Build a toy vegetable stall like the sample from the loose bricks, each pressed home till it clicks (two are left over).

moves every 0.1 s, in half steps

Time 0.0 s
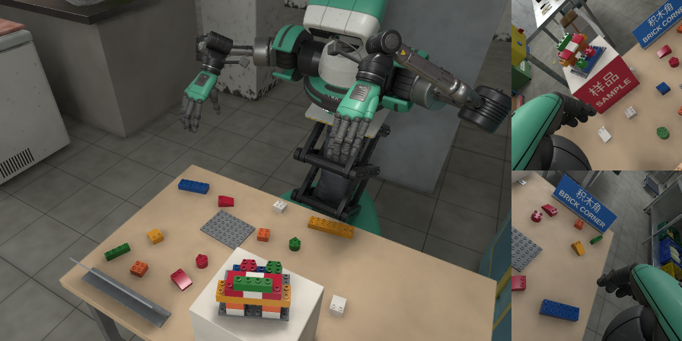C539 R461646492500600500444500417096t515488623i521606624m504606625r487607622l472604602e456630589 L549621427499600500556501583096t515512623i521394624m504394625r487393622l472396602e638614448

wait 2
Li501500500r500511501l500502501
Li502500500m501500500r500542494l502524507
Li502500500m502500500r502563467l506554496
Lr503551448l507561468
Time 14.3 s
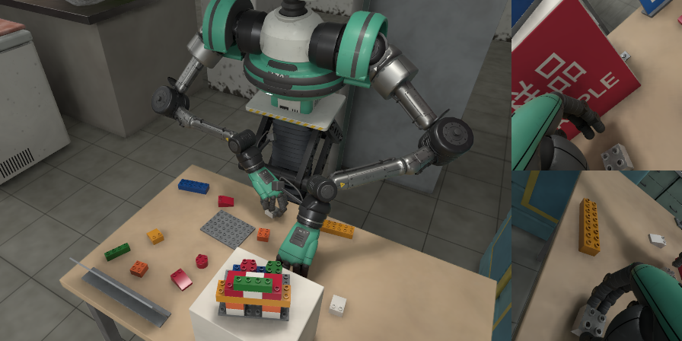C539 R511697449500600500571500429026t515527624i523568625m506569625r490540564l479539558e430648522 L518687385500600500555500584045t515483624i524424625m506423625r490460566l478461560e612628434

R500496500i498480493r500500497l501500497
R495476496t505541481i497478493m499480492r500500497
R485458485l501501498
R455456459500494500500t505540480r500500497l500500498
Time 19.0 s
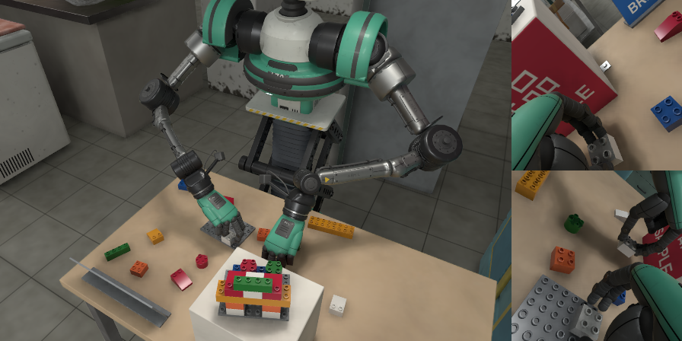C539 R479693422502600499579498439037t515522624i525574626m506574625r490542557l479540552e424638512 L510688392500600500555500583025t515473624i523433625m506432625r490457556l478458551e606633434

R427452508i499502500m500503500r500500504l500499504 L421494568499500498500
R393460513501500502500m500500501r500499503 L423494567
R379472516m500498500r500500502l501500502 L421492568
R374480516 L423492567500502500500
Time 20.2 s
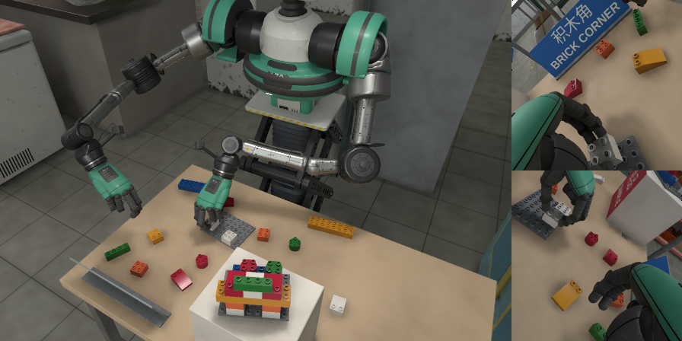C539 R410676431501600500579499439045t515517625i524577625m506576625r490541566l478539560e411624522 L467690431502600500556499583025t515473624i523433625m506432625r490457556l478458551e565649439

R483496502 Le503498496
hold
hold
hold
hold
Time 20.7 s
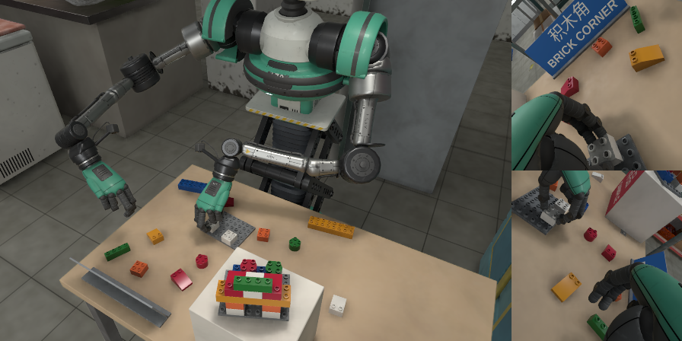C539 R408676431500600500579500439045t515517625i524577625m506576625r490541566l478539560e411622522 L467691431502600500556499583025t515473624i523433625m506432625r490457556l478458551e565649439

hold
R500500500
L501498502
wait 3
L500506500502502504500
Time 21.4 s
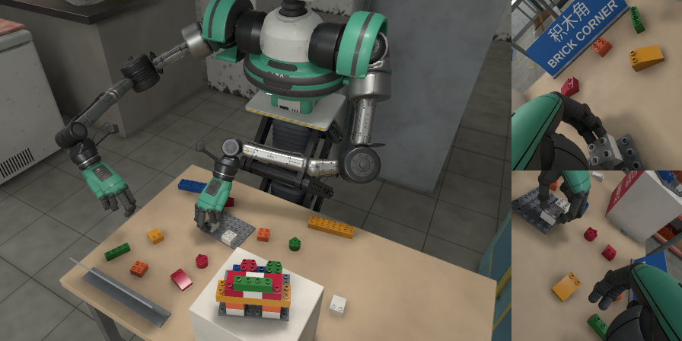C539 R408676431500600501579500439045t515517625i524577625m506576625r490541566l478539560e411622522 L467691431502600500556499583025t515473624i523433625m506432625r490457556l478458551e565649439

L501510502501502506500
L501510502
L501506502
L500506500
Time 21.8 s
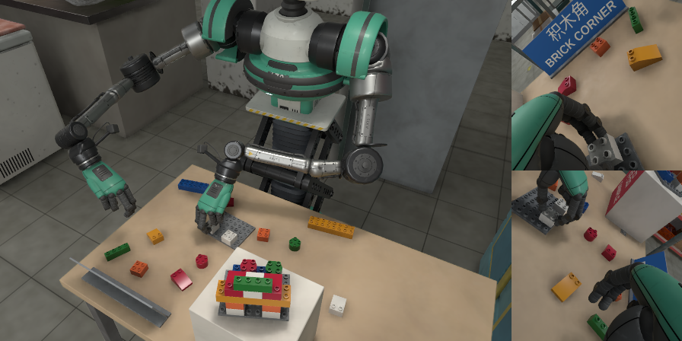C539 R408676431500600501579500439045t515517625i524577625m506576625r490541566l478539560e411622522 L467693431499600500557500582025t515473624i523433625m506432625r490457556l478458551e567650439

L502508499
L502510499
L504514500
L504520500
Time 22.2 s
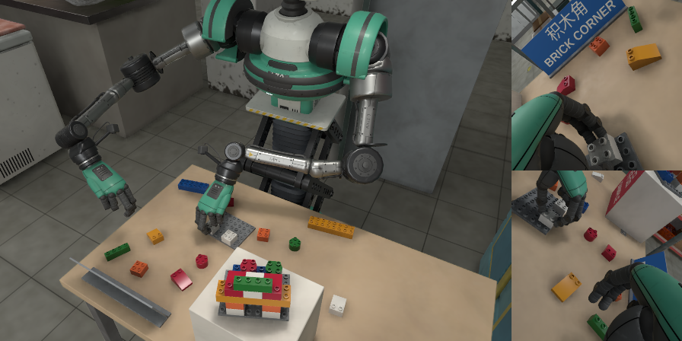C539 R408676431500600500579500439045t515517625i524577625m506576625r490541566l478539560e411622522 L467694431499600500557501582025t515473624i523433625m506432625r490457556l478458551e567650439

L504522500
L504518500
hold
hold
L502508499t502477493i499512497m500511497
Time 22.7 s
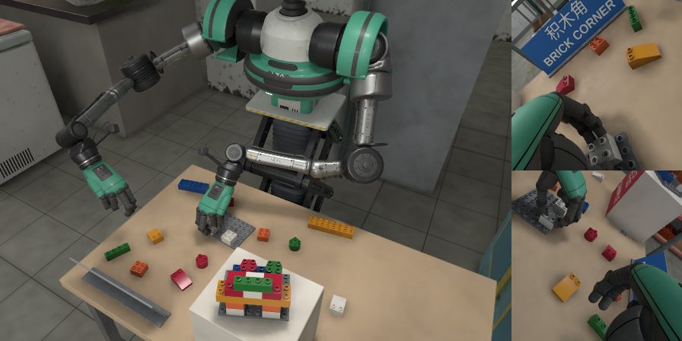C539 R408676431500600500579500439045t515517625i524577625m506576625r490541566l478539560e411622522 L467695431498600500557501582025t515472624i523433625m506432625r490457556l478458551e567650440

L500500500t499500500i500501500m500501500
L500498500t500501500i500499500m500499500
L500498500t500501500i500498500m500499500
Lt500501500i500498500m500498500
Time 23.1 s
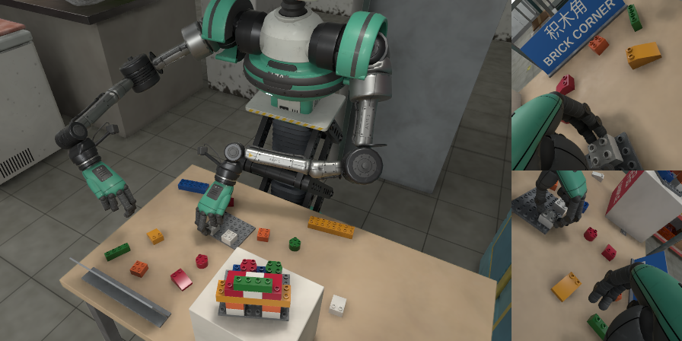C539 R408676431500600501579500439045t515517625i524577625m506576625r490541566l478539560e411622522 L467695431499600500557500582030t515475624i523431625m506430625r490457556l478458551e567650439

L500492500t500501500i500497500m500498500
L499476503t500506500i500495500m500494500r500502503l500501503
L495460512t500504500i500497500m500496500r500503503
L483456544500492500500t500506500i500495500m500494500r500502506
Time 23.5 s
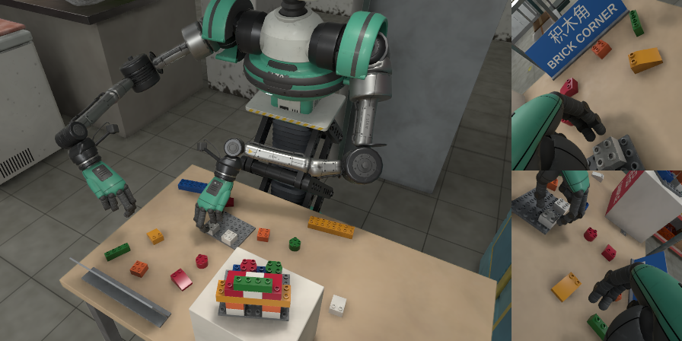C539 R408676431500600501579500439045t515517625i524577625m506576625r490541566l478539560e411622522 L466690432499600500557500582039t515480624i523426626m506426625r490459558l478459553e566650439

L470462578500484500500i500497500m500497500r500501505l501501505e438508525
L459478600499480498500m500499500r500500504e422512541
L456488606499480498500l501501504e416512555
L456494611500480500500r500500502e415504558
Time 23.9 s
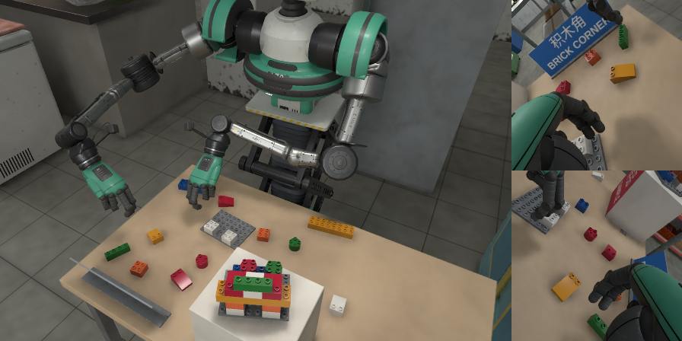C539 R408676431500600501579500439045t515517625i524577625m506576625r490541566l478539560e411622522 L460685448499600500547500588045t514483624i523423626m506423625r490460563l479460558e551652447

L456496611500480500500r500500502e410482540
L457500605500480500500r500500502l500500501e407464530
L461506592500482500500e420468537
L475518562500488500500e452486538
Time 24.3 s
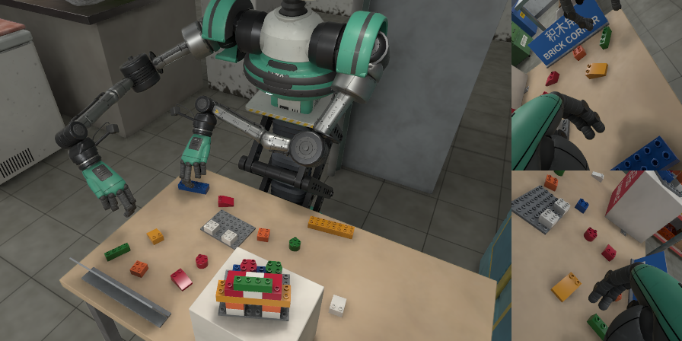C539 R408676431500600501579500439045t515517625i524577625m506576625r490541566l478539560e411622522 L451684471499600500534501594045t514483624i523423626m506423625r490460566l479461559e533647456

L490528531502492499500e480500527
L499520510
hold
L500500500
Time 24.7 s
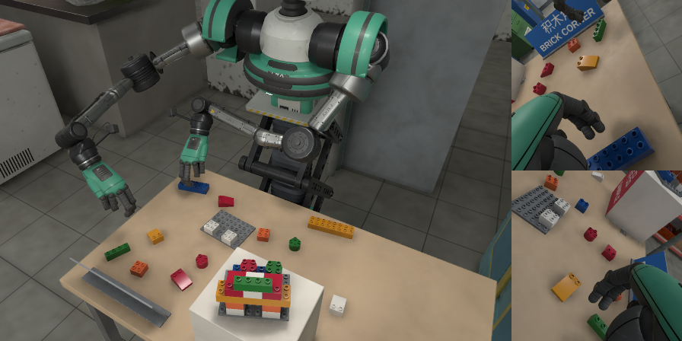C539 R408676431500600501579500439045t515517625i524577625m506576625r490541566l478539560e411622522 L448688477500600500529500596045t514483624i523423626m506423625r490460566l479461559e531647459

hold
L500502500
L500508500
L500518500500498500500
L500526500
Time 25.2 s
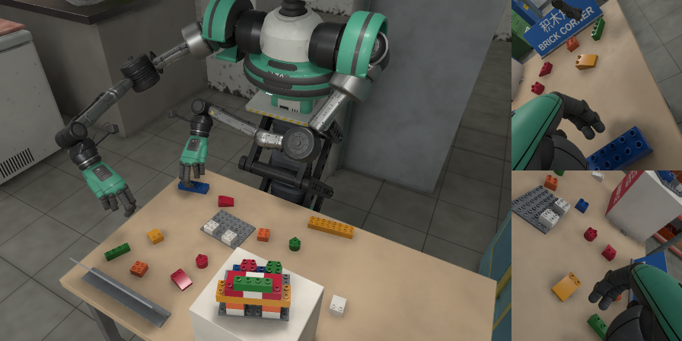C539 R408676431500600501579500439045t515517625i524577625m506576625r490541566l478539560e411622522 L448690477500600500528500596045t514483624i523423626m506423625r490460566l479461559e531647460

L499528503t501497500i500503500m500503500
L501522502t501492500i500509500m500508500
L500514500t500494500i500506500m500506500
L500508500t501489498i500505499m500505499r500500499l500500499
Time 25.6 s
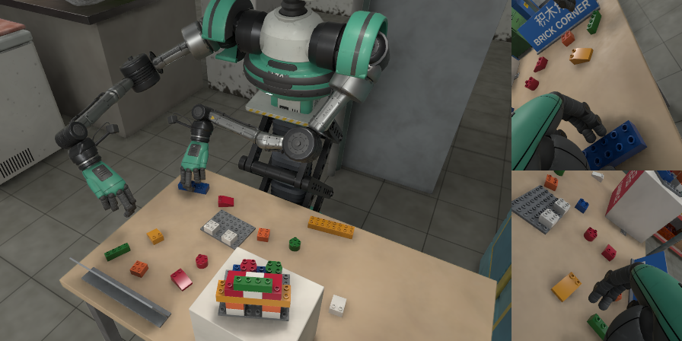C539 R408676431500600501579500439045t515517625i524577625m506576625r490541566l478539560e411622522 L448695477500600500528500596032t515477624i523430626m506430625r490460566l479461559e531648461

Lt499500500i500503500m500502500r500500501l501500500
Lt500502500i500505500m500505500
Lt501488497i499507498m500507498r500500499l500500499
Lt503469490i498513496m499513495r500500497l500500498
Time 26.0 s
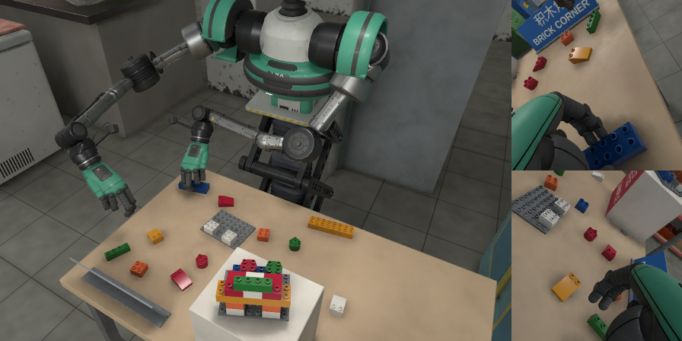C539 R408676431500600501579500439045t515517625i524577625m506576625r490541566l478539560e411622522 L448696477500600500528500596029t515477624i524433626m506433625r490460567l479461559e531648461

Lt505456481i498518493m499517492l500500497
R504500498 L502496499t505459481r500500497
R522502490500496500500 L503476496t505458480i498522492m500520491r500500497l501499498
R547506477500492500500 L509456491500502500500r500500497l501499498
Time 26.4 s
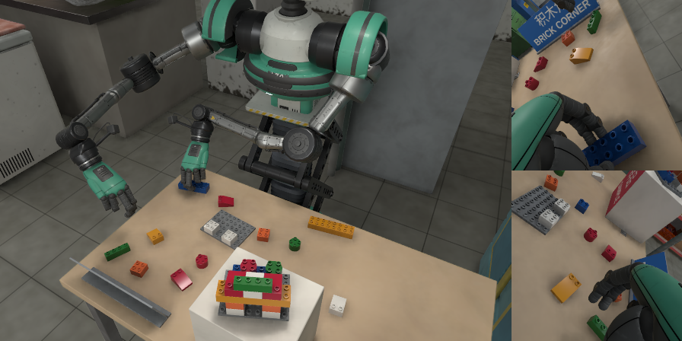C539 R410676430500600501580500440045t515517625i524577625m506576625r490541566l478539560e411623521 L448694477500600500528500596024t515473624i524433625m506433625r490460562l479461556e532648461

R576510460500490500500 L533448464500510500500t505460481r500500497l501499498
R600514450498486501500 L559454433499518498500e562496418
R614514442498484501500 L578470414499522498500t506459480i496520493r500499497l500500498e590494405
R616514441500484500500 L585488406500524500500e608490409
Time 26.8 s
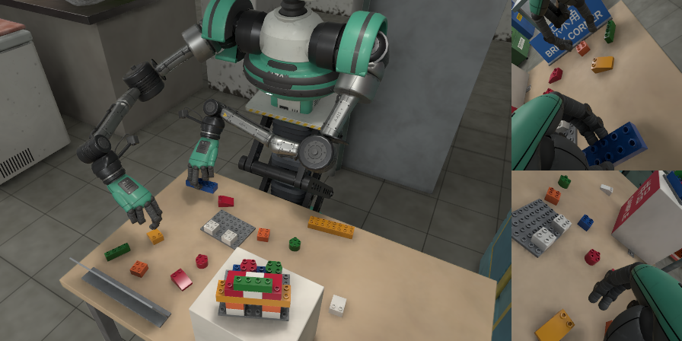C539 R426679422500600500584500446045t515517625i524577625m506576625r490541566l478539560e416626512 L456685468500600500536500593024t515473624i524435625m508434625r490460560l479460554e543647446

R616514441500484500500 L587498405500524500500r500499498l500500498e621484420
R615516444500484500500 L583502406500522500500e625474432
R611516444500486500500 L577508412501522497500t504464481i498520493m498519492r499499498l500499499
R602522449500486500500 L570520423501518497500
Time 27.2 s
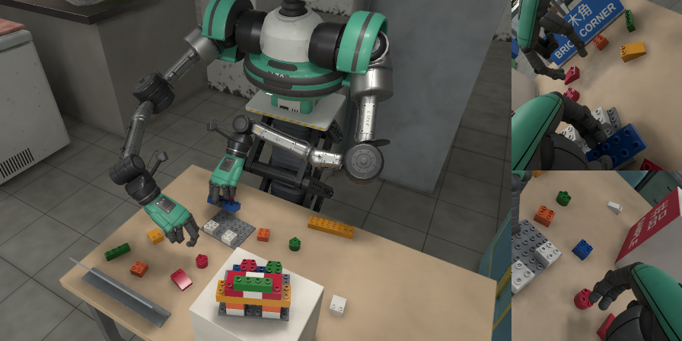C539 R453683408500600501591500458044t515517625i524577625m506576625r490541566l478539560e427628497 L476685445500600500554500584014t516467623i522439624m507438623r490459557l479459552e569643432

R570532466497490499500 L544530451500510500500
R536534483497494499500 L519536480500504500500t505462480r500498499l500499499
R510524497 L504526498
R500508500
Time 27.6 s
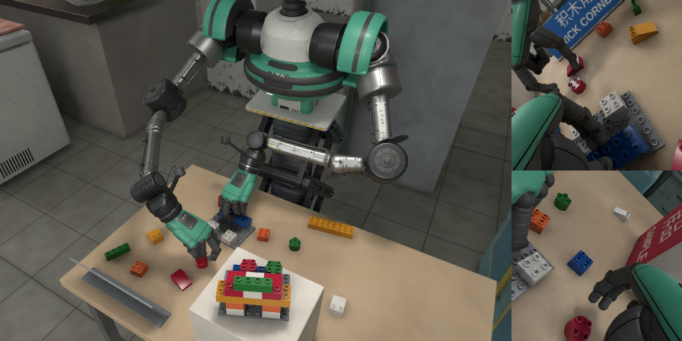C539 R463689403500600501593500463044t515517625i524577625m506576625r490541566l478539560e434630491 L482691439500600500558500582013t516468623i522441624m508440624r490457556l478458551e578641430

hold
L500506500
hold
hold
L500500500
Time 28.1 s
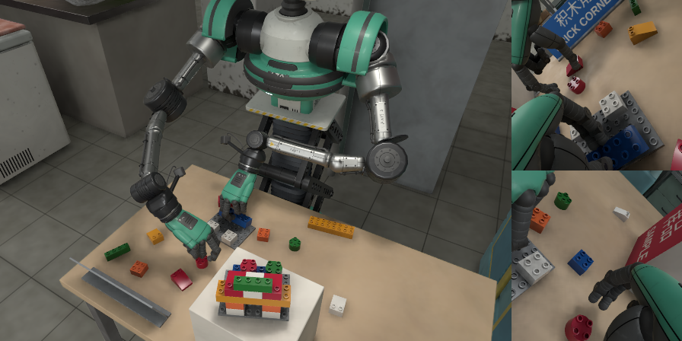C539 R463689403500600500593500463044t515517625i524577625m506576625r490541566l478539560e434630491 L482691439500600500558500582013t516468623i522441624m508440624r490457556l478458551e578641430

L500500500500500500500
hold
hold
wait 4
Lt504462481i499516493m498515492
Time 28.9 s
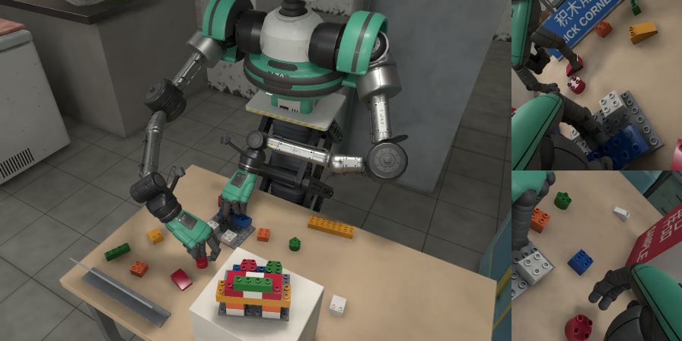C539 R463689403500600500593500463044t515517625i524577625m506576625r490541566l478539560e434630491 L482691439500600500558500581013t516468623i522441624m508440624r490457556l478458551e578641430

L500502500t502474489i500508496m498507496r500501502l501501502
L500504500t500497499i501493500m499494500r500501504l501501503
L500506500t499513501i501484501m500485501r500502509l501502507
Lt499517501i501484501m500484501r500501505l500501504
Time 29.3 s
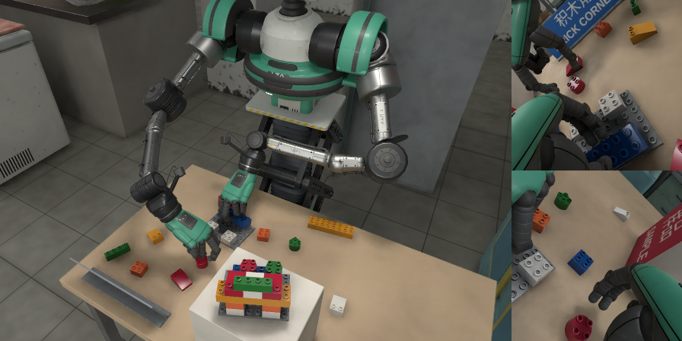C539 R463689403500600500593500463044t515517625i524577625m506576625r490541566l478539560e434630491 L482691439500600500558500581027t515471623i523430625m507430624r490459562l479460556e578641430

L500504500t499520502
Lt500511501i500497501m499497501r500500502l500500502
Lt500501500
Lt500497500i500501500
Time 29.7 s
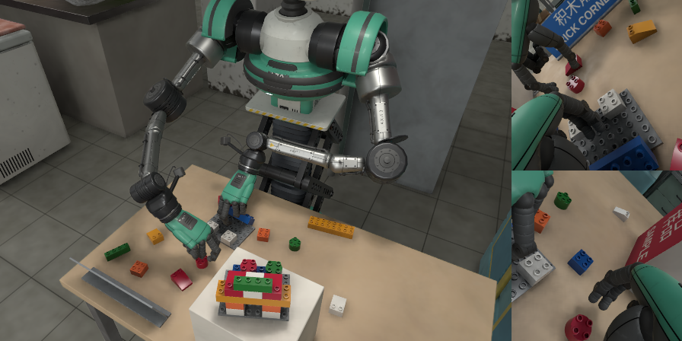C539 R463689403500600500593500463044t515517625i524577625m506576625r490541566l478539560e434630491 L482692439500600500558500581047t515485624i524424626m506424625r490459565l478460558e578641431

L500498500r500501501l500500501
L500496500r500501501l500501501
L500494500
L500494500
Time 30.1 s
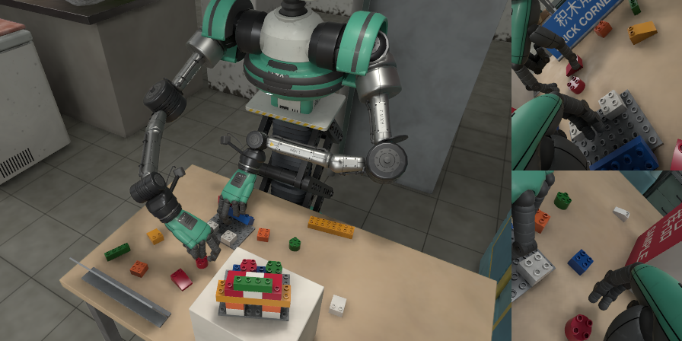C539 R463689403500600500593500463044t515517625i524577625m506576625r490541566l478539560e434630491 L482691439500600500558500582044t515483625i524424625m506424626r490460566l478461559e578641430

L500496500
L500496500
hold
hold
L501498502
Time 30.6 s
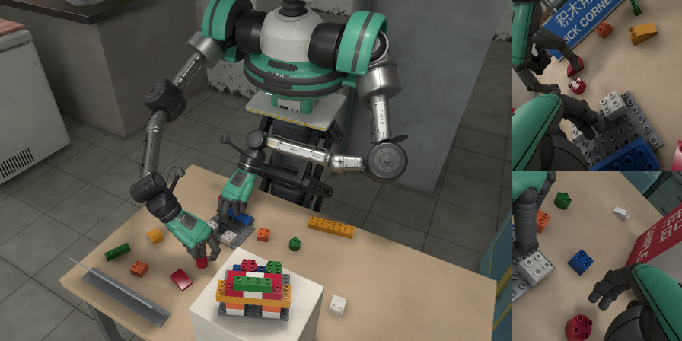C539 R463689403500600500593500463044t515517625i524577625m506576625r490541566l478539560e434630491 L482690439500600500558500582044t515483625i524424625m506424626r490460566l478461559e578641430

hold
hold
L501500502496500502500t500499500m500501500
L506496506487500509500t500497500i500501500m500502500
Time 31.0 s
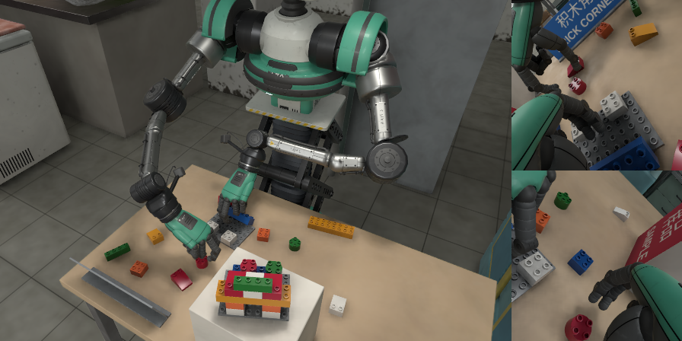C539 R463689403500600500593500463044t515517625i524577625m506576625r490541566l478539560e434630491 L482690439500600500558500582044t515483625i524424625m506424626r490460566l478461559e578641430

L509492513477500517500t501488498i499506499m500506498r500500499l501500499
L512492518472500520500t500497500i500501500m500502500r500500501l501500500
L515496519470500521500t500501500i500501500
L513498520471500523500m500498501r500500501l500500501e518510513
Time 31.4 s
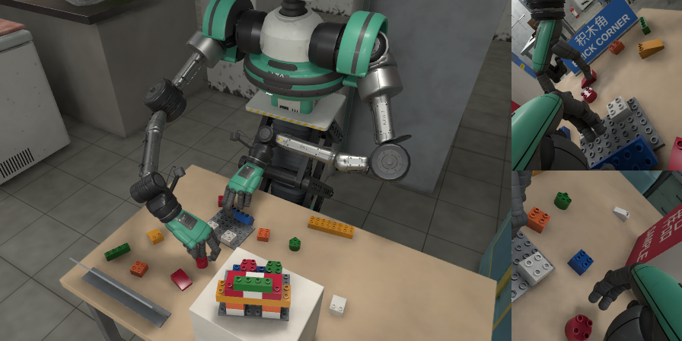C539 R463689403500600500593500463044t515517625i524577625m506576625r490541566l478539560e434630491 L484689441486597480556524579036t515477624i524426625m506427625r490460566l479461559e583643433

L513502520471500523500e516510512
L512506518471502523500
L513510516470502521500
L513512516470500521500
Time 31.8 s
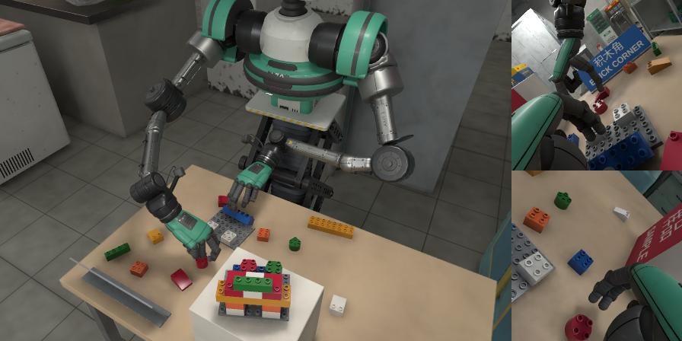C539 R463689403500600500593500463044t515517625i524577625m506576625r490541566l478539560e434630491 L486689444473589464552546572038t515480624i524427625m506426625r490460566l479461560e586646436

L510512515475500521500
L506508511484500513500
hold
L500500500498500501500
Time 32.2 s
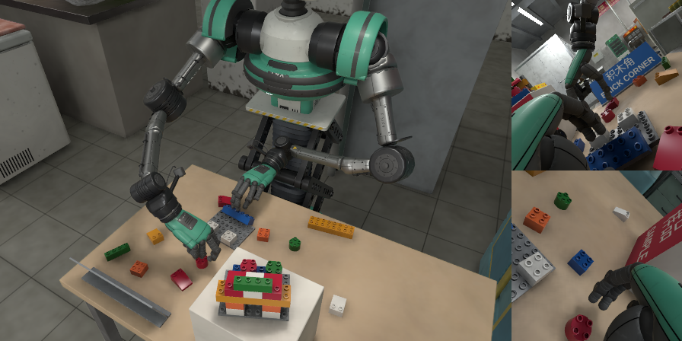C539 R463689403500600500593500463044t515517625i524577625m506576625r490541566l478539560e434630491 L487691446463579451546562564038t515480624i524427625m506426625r490460566l479461560e586648439

hold
hold
L498506496
L494512494501502497500
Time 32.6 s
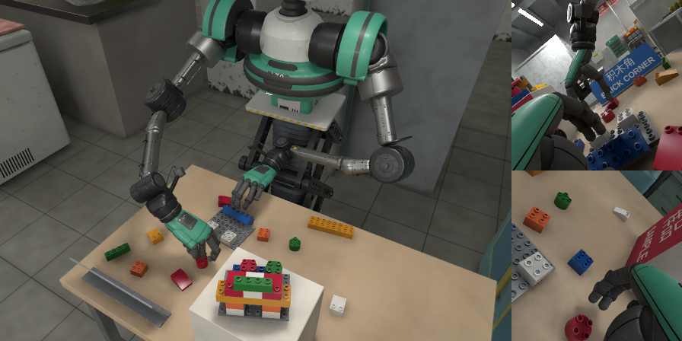C539 R463689403500600500593500463044t515517625i524577625m506576625r490541566l478539560e434630491 L487691446463579450546562564038t515480624i524427625m506426625r490460566l479461560e586648439

L493514492
L493512492t500497500i500502500m500503500
L496510493t500495500i500504500m500505500
Lt500495500i500504500m500505500e494498497
